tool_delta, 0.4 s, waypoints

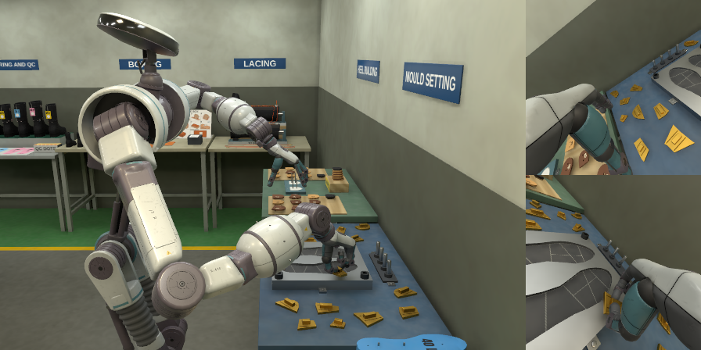R 241 672 1289, 4 100 2, 87 -5 48, 0, tips 24 43 133, 28 70 135, 9 56 78. L 99 519 1789, 0 100 1, -100 0 0, 119, tips 21 14 152, 30 -130 154, 6 -130 154. Base. Camera 1547, 0 26 97, 100 1 0

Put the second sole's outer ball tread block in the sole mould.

R555499499497495563500t501509496i501491495m500500500 L500500500 B500500500
